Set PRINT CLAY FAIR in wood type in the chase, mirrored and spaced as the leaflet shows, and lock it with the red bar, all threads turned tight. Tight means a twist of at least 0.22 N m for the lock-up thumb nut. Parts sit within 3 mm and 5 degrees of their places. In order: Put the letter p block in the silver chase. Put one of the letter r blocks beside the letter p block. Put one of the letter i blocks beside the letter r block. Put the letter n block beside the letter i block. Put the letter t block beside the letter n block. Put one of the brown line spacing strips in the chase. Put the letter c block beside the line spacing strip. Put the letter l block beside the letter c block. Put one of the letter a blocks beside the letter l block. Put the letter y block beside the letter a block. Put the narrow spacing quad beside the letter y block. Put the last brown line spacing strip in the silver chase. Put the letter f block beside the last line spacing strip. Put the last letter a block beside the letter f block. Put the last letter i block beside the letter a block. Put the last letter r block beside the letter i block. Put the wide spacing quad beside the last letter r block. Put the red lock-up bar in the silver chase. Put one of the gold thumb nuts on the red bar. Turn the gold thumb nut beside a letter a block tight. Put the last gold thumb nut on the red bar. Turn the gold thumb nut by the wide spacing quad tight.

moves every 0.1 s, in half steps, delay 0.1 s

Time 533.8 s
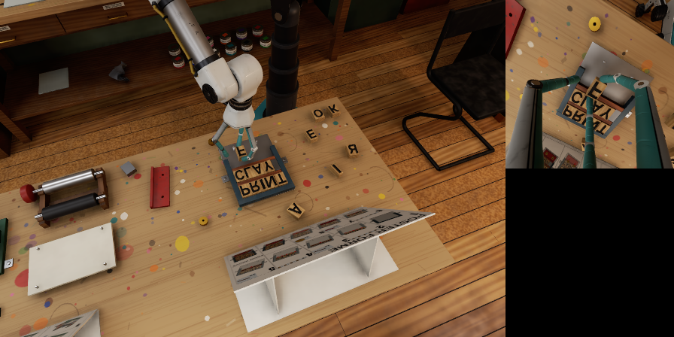C557 R482694390489599496594512533047t500470699i526515699m474515699e446558439

R469504512500496500500i494499499
R489502506
hold
Rm506498499
hold
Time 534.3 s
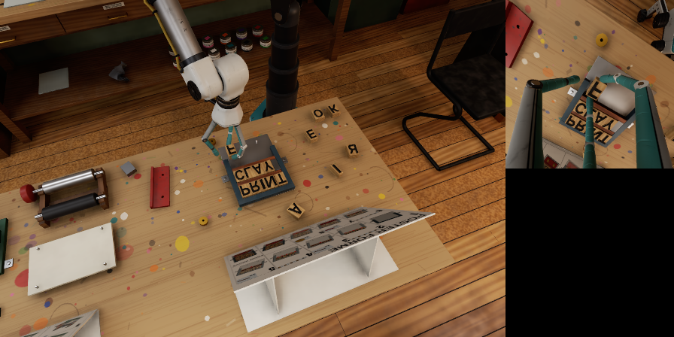C557 R478695392489599496593512535046t500470699i526515699m474515699e445557441

hold
Ri494499500
Rm506499499
hold
hold
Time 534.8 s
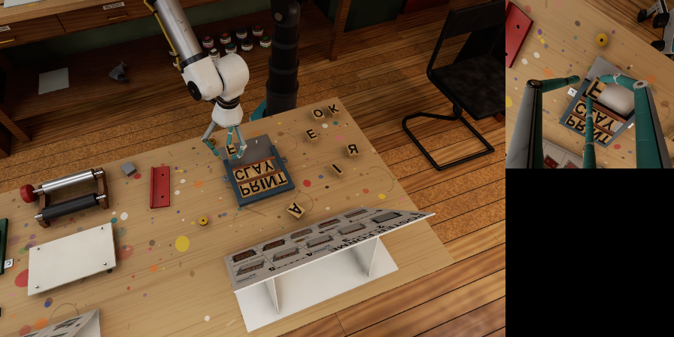C557 R478695392489599496593512535046t500470699i526515700m474514699e445557441

hold
hold
R504498501m506500499
Ri493499498
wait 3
R501500501
R500504500500500497500
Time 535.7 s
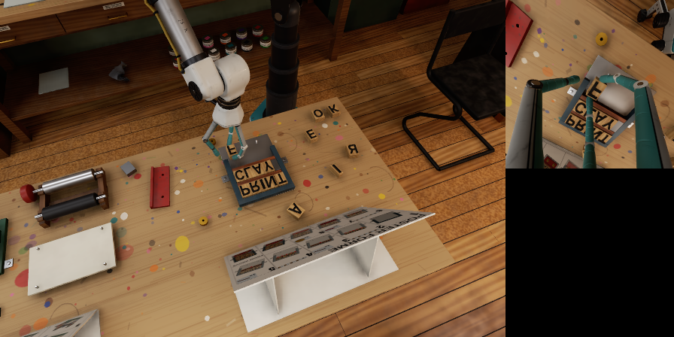C557 R479695391489599496593512535046t500470699i526515699m474515699e445557440

R499512499
R499520499498498496500
R499526501
R499528501
R499524501
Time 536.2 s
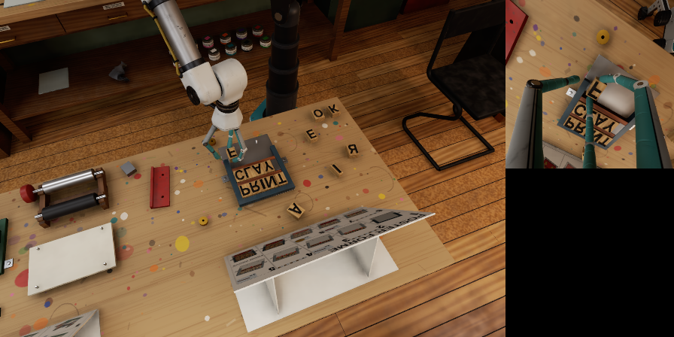C557 R478699391491599495593510535046t500470699i526515699m474515699e445559439

R497520500
R499512501
Rt500497500i496500499m504501499
R496500502t500494500i500502499m501503499
R494498500t500495500i500503499m500503499
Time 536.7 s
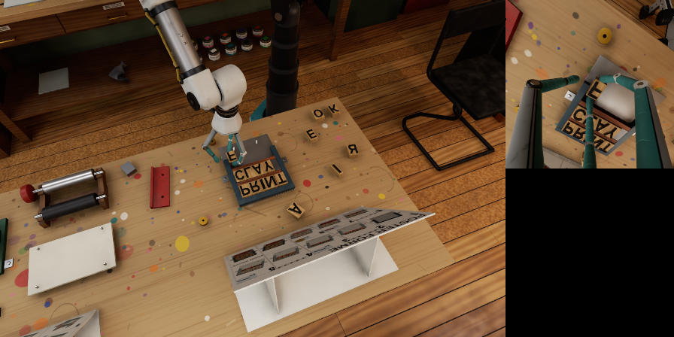C557 R478702390491599495593510535051t500466699i527516699m474517699e445561438

R494498500i501503499m500502500
Ri501502500m499501500
Ri502501500m499501500
Ri502500501m497500500
Ri502499501
Rm498499500
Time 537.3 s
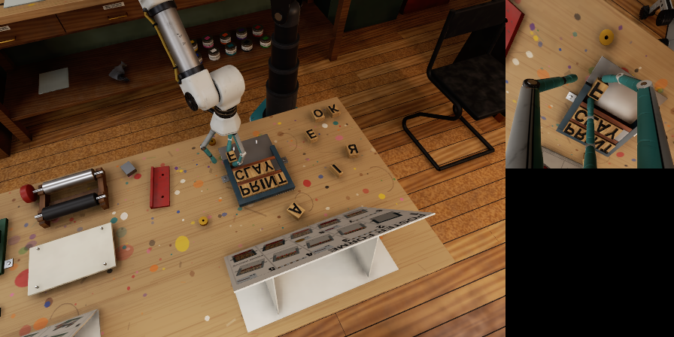C557 R477702390491599495593510535057t500465699i530518700m470518699e445561438

R500492503i501499500
R500482503
R501468501
R506456500e491492516
R519456488497496503500t500499500i501501500m499500500e494498506
R540466469496488504500
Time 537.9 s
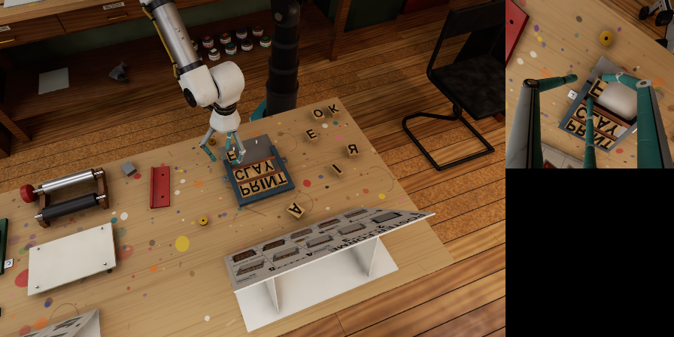C557 R478696390491599495593511536057t500465699i531517699m470518699e444558441

R569478444492480509500
R595490420489472512500
R615494405486468515500
R626496396486466517500
R629496393485466519500
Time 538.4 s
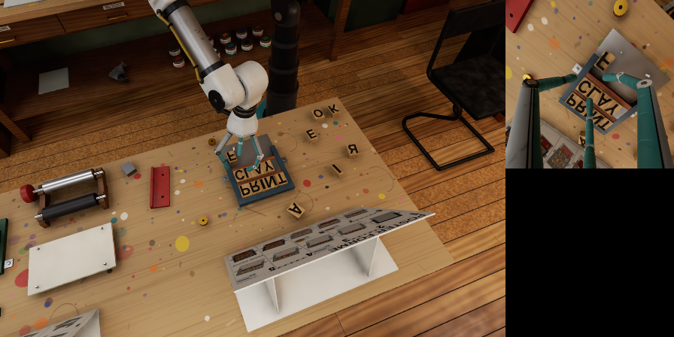C557 R493694375485598487585519549059t500464699i531518699m469518699e451569429

R629496393484466520500
R627496395485466522500
R625496398485466522500
R612498411486470520500
R593498428489476517500
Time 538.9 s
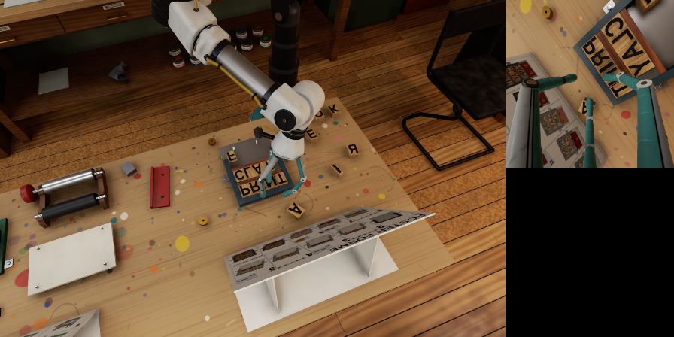C557 R520694350476593473565536567059t500464699i531518699m469518699e465599416

R564498453490484513500
R536496474493490507500
hold
hold
hold
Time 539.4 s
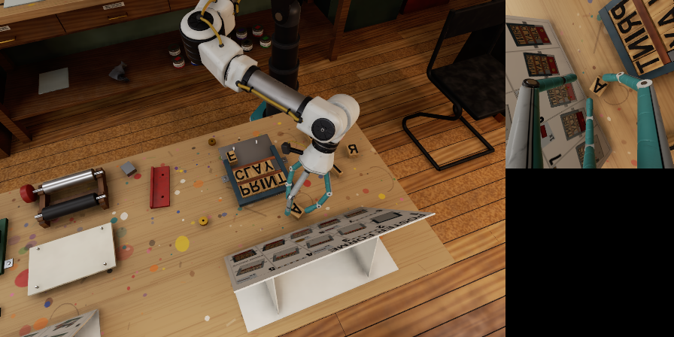C557 R528694343473591468558542570059t500464699i531518699m469518699e473609413

R500498503
hold
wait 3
R497496503
hold
hold
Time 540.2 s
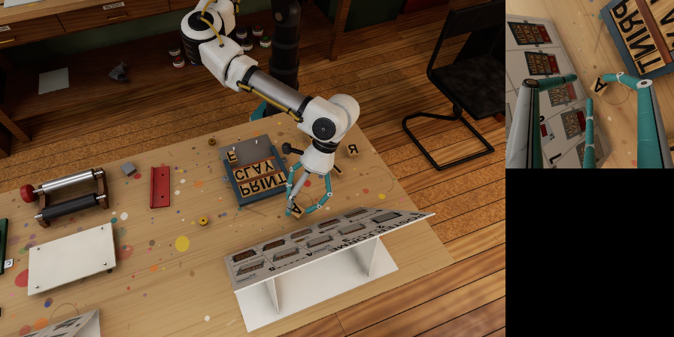C557 R528694343473591467558542570059t500464699i531518699m469518699e473609413

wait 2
R497504503
R496512502
R494528500
R497538500
R499540501
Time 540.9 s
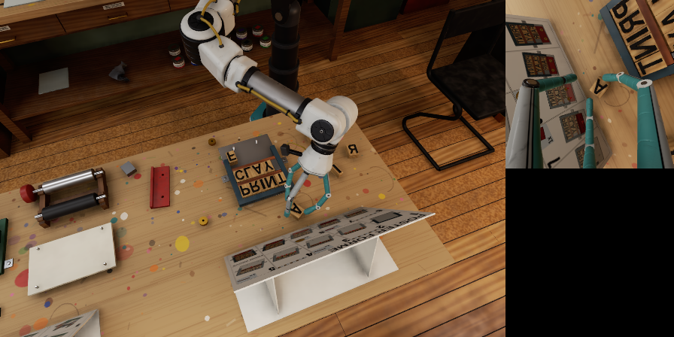C557 R527697343473591468558542570059t500464699i531518699m469518699e473610413

R499532501t500503500i498499500m502499500
R500518503t500505499i494496499m505497499
Rt500514497i483490496m517490496
R500500506t500502500i498499500m502499500
R500498506t500505500i492496499m508497499
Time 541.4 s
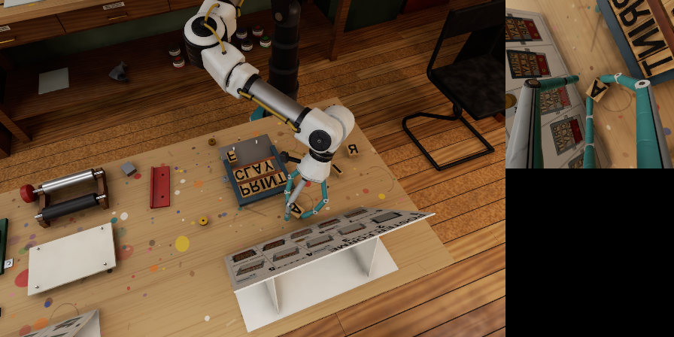C557 R527702342473591468558542570042t500474697i526512698m474512698e474612413

Rt500496502i500502501m500503502
Ri499502501
Rt500497501i499503501
Rm502501500
R502494504
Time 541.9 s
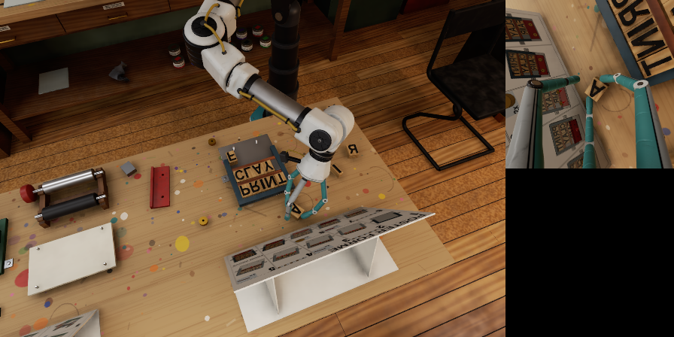C557 R527702343473591467558542570048t500471700i527515700m473515700e474612413

R502488504
R500468503m503500500
R500448503i498500499m503500499
R500440503
R499446504i497499499
R500462503m502499499
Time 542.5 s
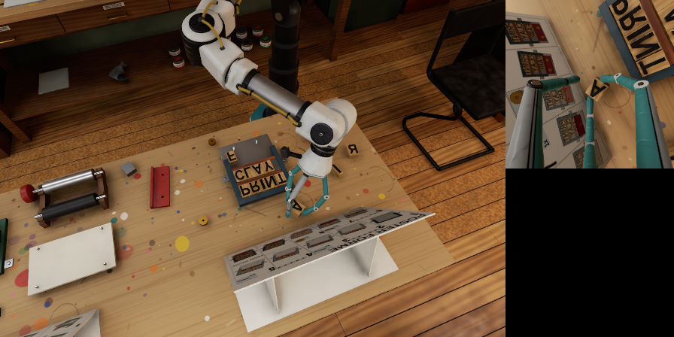C557 R528695343473591467558542570048t500471700i527516700m474516700e472609413

R500476503
R500488503i496499499
Ri496498499m503499500
hold
hold
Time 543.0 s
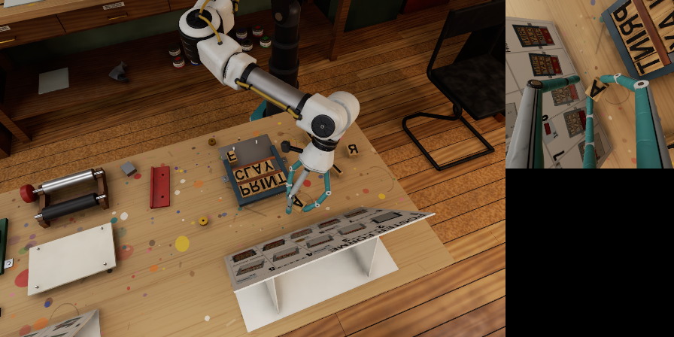C557 R528692343473591467558542570047t500471700i526515699m474515700e472608413

hold
R493496510500502500500m504499499
R486496520500506500500i496499499
R466494545500514500500
R445494569501520499500
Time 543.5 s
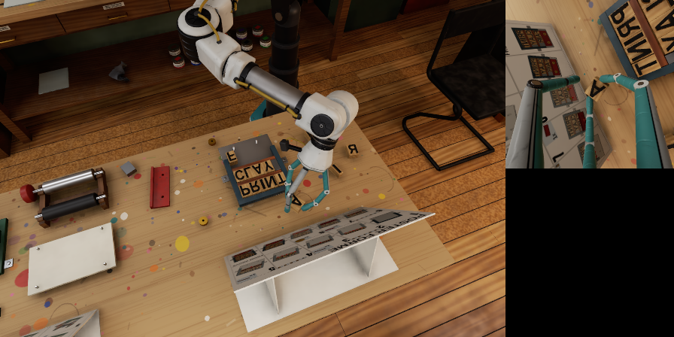C557 R526692345472591468560542568047t500471700i526515699m474515700e470606414

R421494596501528499500
R405496614501534499500i496499500
R399496627501538499500m504499499e443394534
R397496632503540500500i495499500e450394538
R396498633503540500500i495499499e454400542
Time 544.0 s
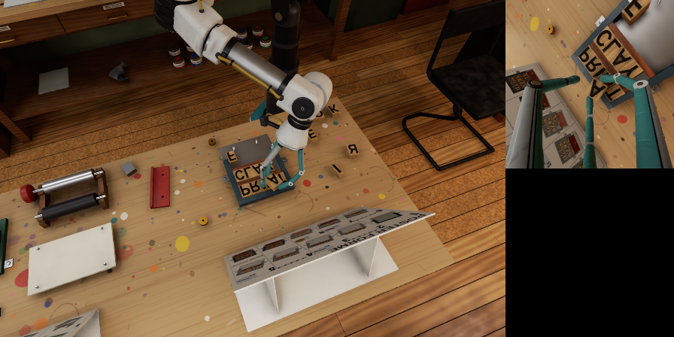C557 R508691367467591475574542553046t500471700i526515700m474515699e459586420

R395500632503540500500m505499499
R404504621501538501500
R417506606501532501500
R440508578501524501500
R460506551501516501500i495500499
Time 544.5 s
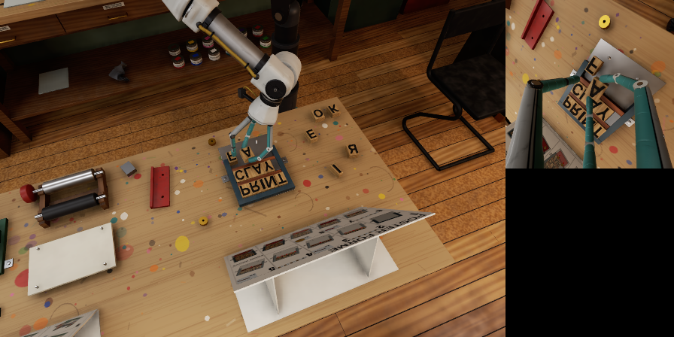C557 R489693391461591483584542534046t500471700i526514700m474515699e453569428

R480504527
hold
hold
hold
R500498503
Rm506499500
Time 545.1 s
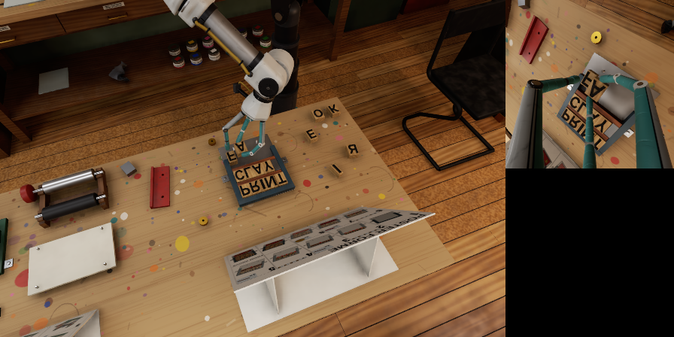C557 R486693394460591486585542531046t500471700i526515700m474515699e452568428

hold
hold
Rm506499499
Ri495499498
R501498501m506499498
hold
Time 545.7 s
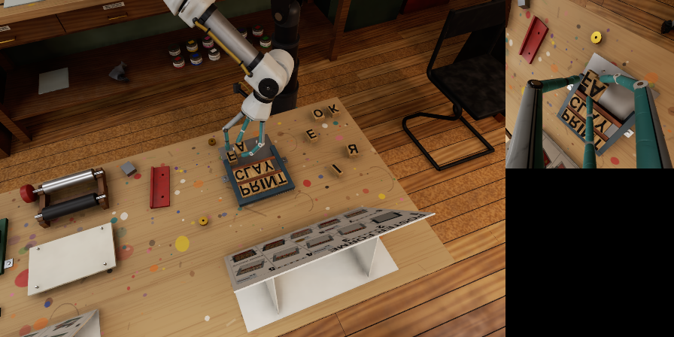C557 R486694394460591486585542531046t500471700i526515699m474515700e452568428

Ri494499499
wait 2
R500500503
R500504503
R500512503499498499500i494499500
R499518504m506500499
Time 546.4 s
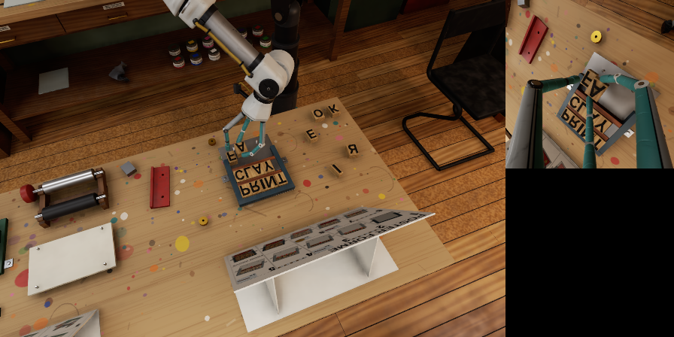C557 R487694394460591485585542531046t500471700i526515699m475514699e453569428

R499524504
R497528503i493498499
R497526500
R497522500
hold
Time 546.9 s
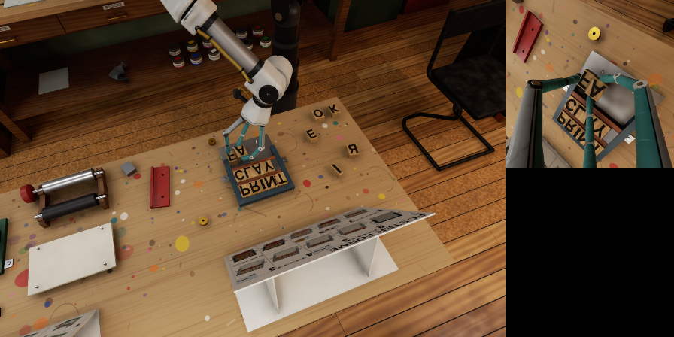C557 R486700394461591485585542532046t500471700i526515700m475515700e454572426

R497506503t500498500i495500499m503501499
R496500502t500494500i499502499m499503499
R493496502i500503499m499503499
Rm499502499
R496494502i501502499m499501499
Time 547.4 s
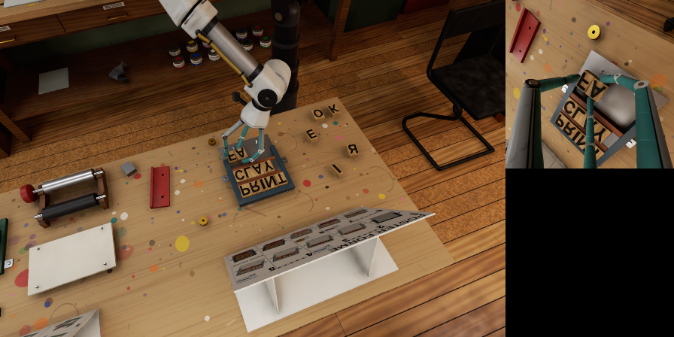C557 R485701393461591485585542532053t500465700i526517699m472518699e453572426

Ri502501500m498500500
Ri503500500m498499501
Ri503499501
R500498503
R500492503
R500484503
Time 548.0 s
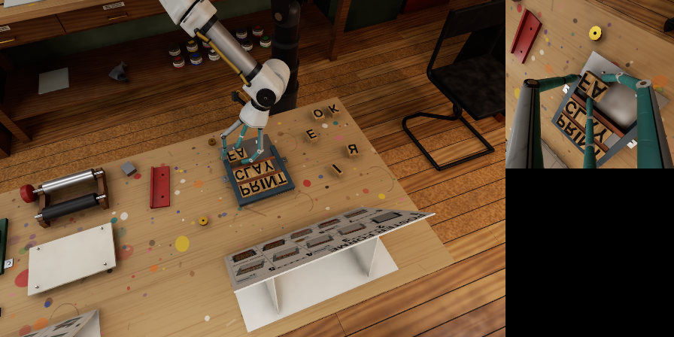C557 R485701393461591485585542532057t500465700i530517700m470518699e453571427

R501470501501498499500
R503458503501496499500
R513456498508484497500t500499500i501501500m499500500
R529466492520464497500
R553480484532438495500
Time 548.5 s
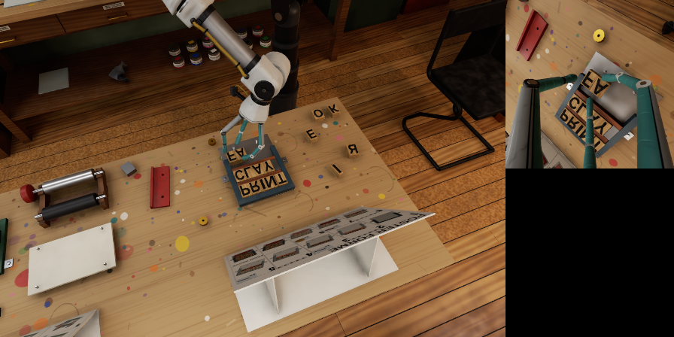C557 R488694392464592486581538544058t500464700i531518700m469517699e452567429

R576494475541412492500
R593500472545394487500
R601502472546382483500
R607502474543376480500
R608500476540372478500
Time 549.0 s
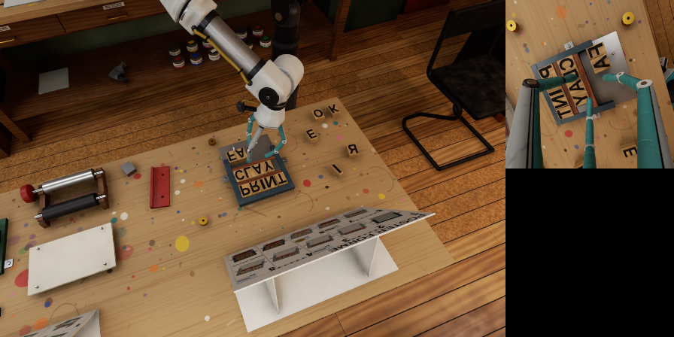C557 R505694388479598494535513593059t500464700i531518700m469518699e454574425

R608500479535372475500
R608500481530370471500
R607498486523370467500
R606498490517370464500
R606496493512370461500
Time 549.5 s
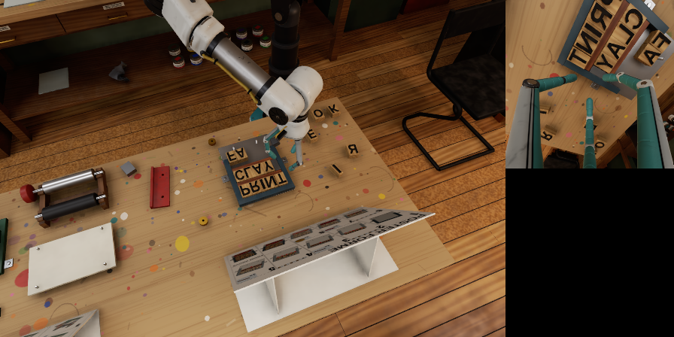C557 R529695384499600506448495585059t500464700i531518700m469518699e458586420

R603496496507370460500
R602494497502372458500
R599492497497372453500
R593492497492374451500
R590494498486376448500
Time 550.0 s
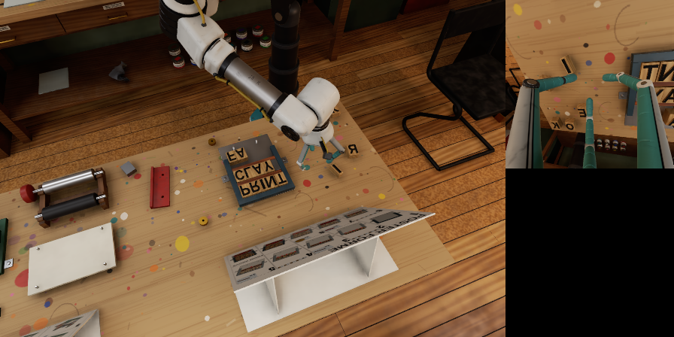C557 R553694383521596518402521503059t500464700i531518700m469518699e464598416

R582496498484388449500
R568496498483404454500
R550498500486430465500
R530498501489456476500
R514498502493478487500
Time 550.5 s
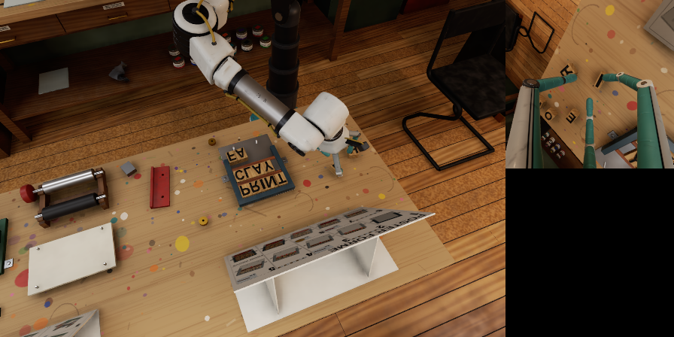C557 R565694383534591524424542450059t500464700i531518700m469518699e469606415

hold
R500498503499496499500
hold
hold
R500496503
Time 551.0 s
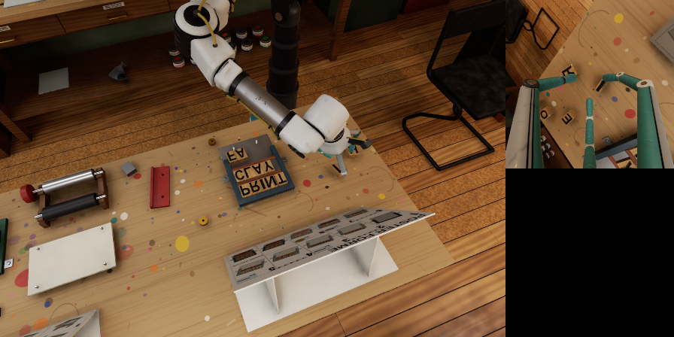C557 R566694383534591525426542448059t500464700i531518700m469518699e469606415

hold
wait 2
R501504501
R504514501500502500500
R506530500
R503542500e515518495
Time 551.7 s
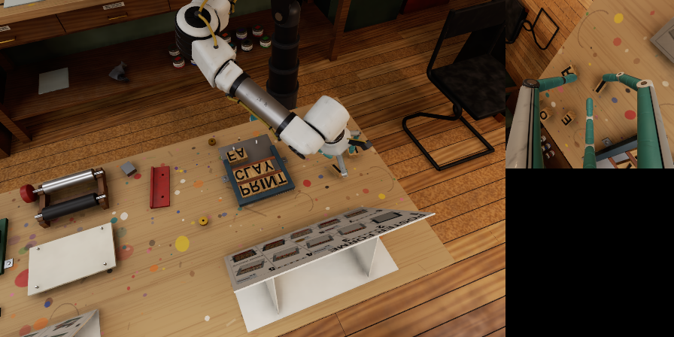C557 R566696382535591524426542448059t500464700i531518700m469518699e470607414

R501540501e510514498
R501530501t500503500i498498500m502499500e510514498
R500516503t500505499i494496499m506497499
R497508503t500514497i483490496m517491496
Rt500501500i499500500m501500500
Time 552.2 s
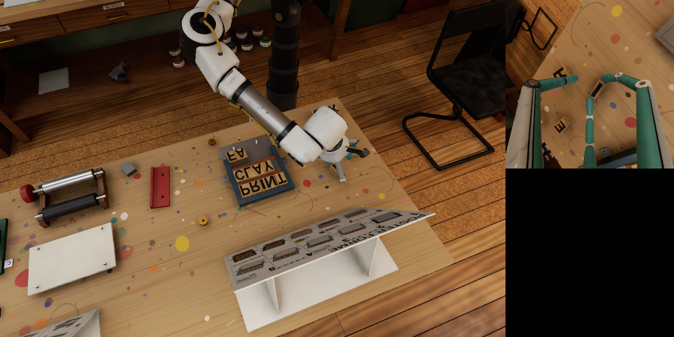C557 R566702382535591525426542448045t500471698i526514699m474514698e471609414

R499498501t500506499i490496498m509496498
R499498501t500497502i500502501m500502501
Ri499502501
Rm501502501
Rt500499500m502502501
R500494503
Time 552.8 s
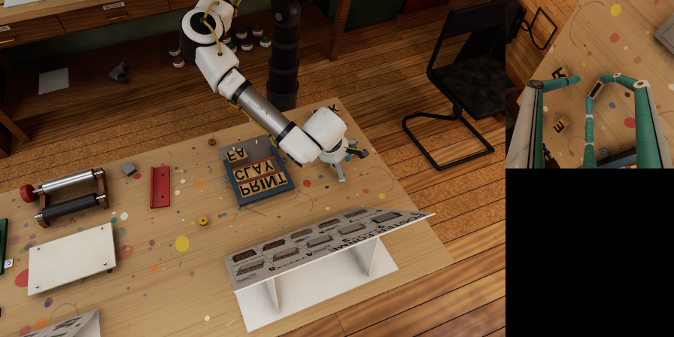C557 R566702382535591524426542448047t500471700i527515700m473516700e471609414

R500488503
R500466503m502500500
R500448503i498500500
R500440503m503499499
R499446504i497500499
R499464504m503498499
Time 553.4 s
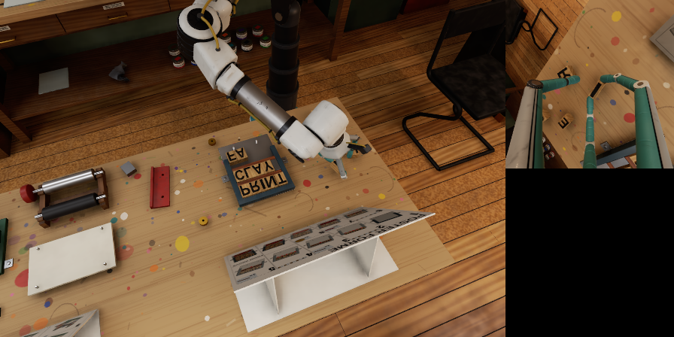C557 R566694382535591524426542448047t500471700i527516700m474516700e470606414

R499478501i497499499
R499488501i497499499
hold
Ri497499499m504499499
hold
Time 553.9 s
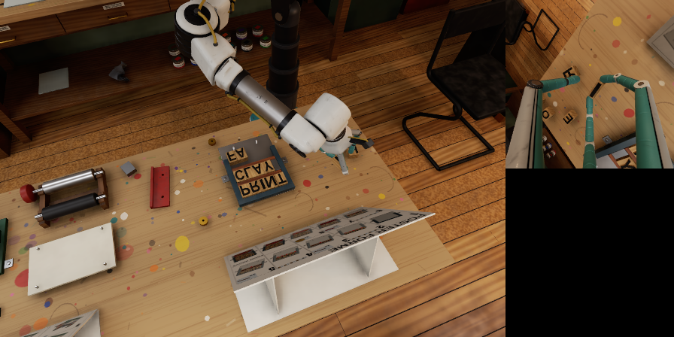C557 R566692382535591524426542448047t500471700i526515699m474515700e469605414

Ri496499500
hold
R496496504
R487496507499502499500i496499499
R466496512499504499500
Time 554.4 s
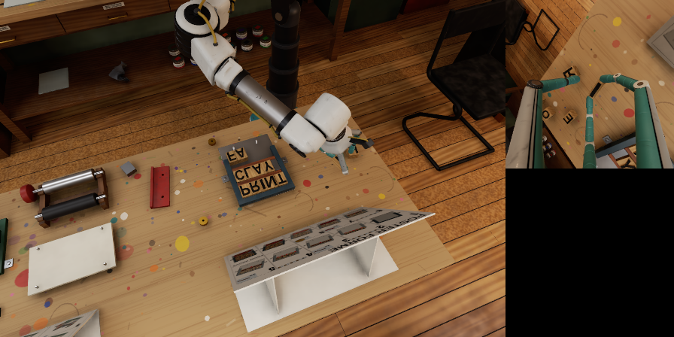C557 R566692382535591524426542448047t500471700i526515700m474515700e469605415

R434496520500508500500
R399496528499510501500i496499499
R368496535499514501500
R350494539500516500500m504500499
R340496541500518500500i495499499e437374564
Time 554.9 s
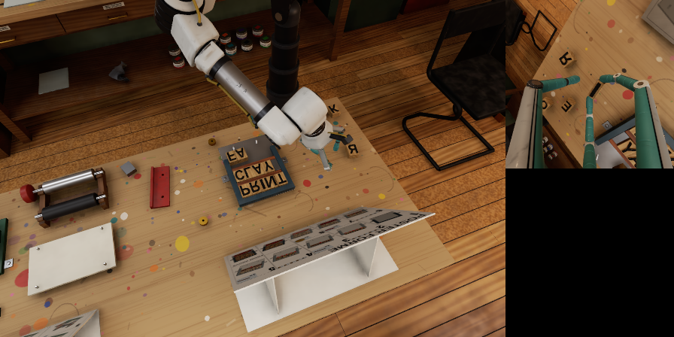C557 R546692387536591521422542454046t500471700i526514699m474515700e457584421

R338496543500518500500
R338496543500518500500m505499499
R340498541500518500500i495500499
R344502540501516499500
R362506538501514499500
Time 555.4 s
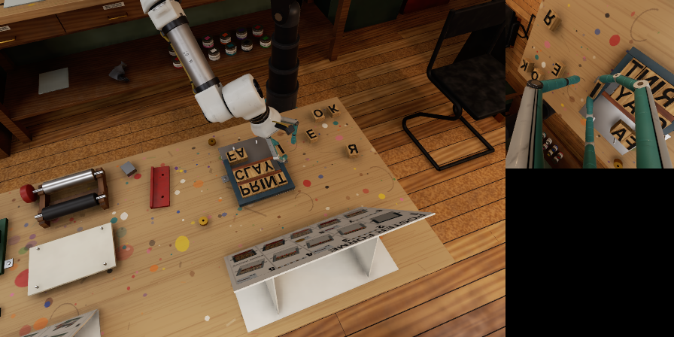C557 R514692394539591516417542464046t500471700i526515699m474515699e445565437

R390510531501512499500
R427510522
R461506512m506499499
R483504506
hold
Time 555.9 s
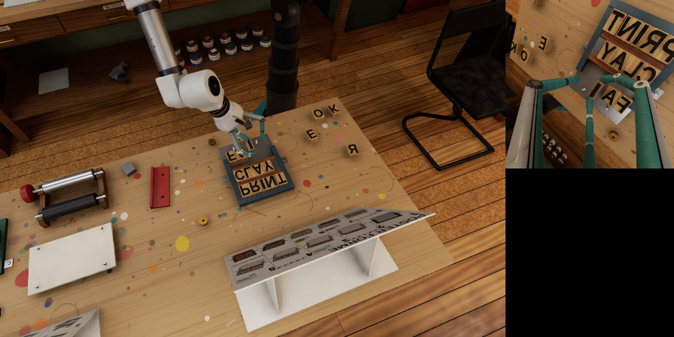C557 R499693398540590514415543468046t500471700i526515699m474515699e439563444

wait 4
Rm506499499
hold
R504496501
hold
hold
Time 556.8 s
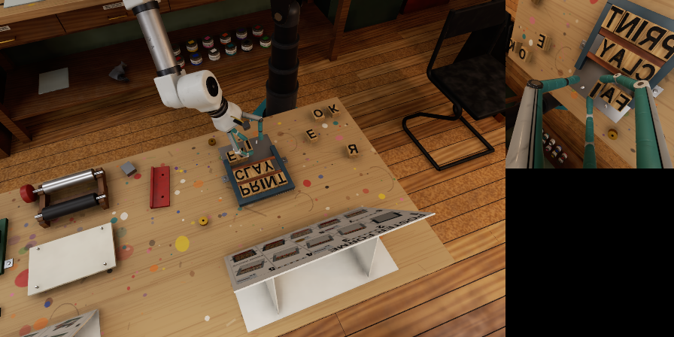C557 R498694398540590515415543468046t500471700i526515699m474515699e439563444

R501498501
hold
Ri494499500m507499499
hold
R500500503
R500502503501500501500i494498499
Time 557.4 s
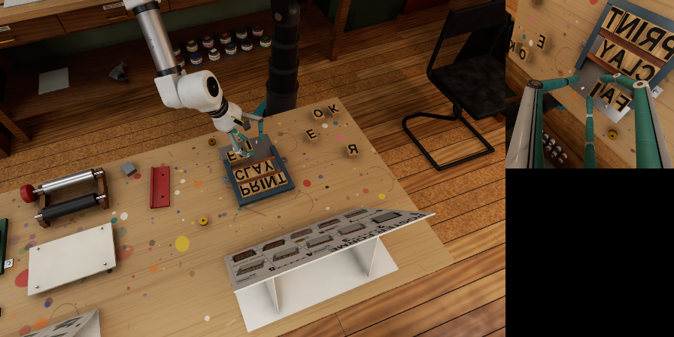C557 R498694398540590515415543468046t500471700i526515700m475515699e439563444

R500508500i494498498
R500516500
R500522500501498501500i493499498
R500528500
R499526501m506500499
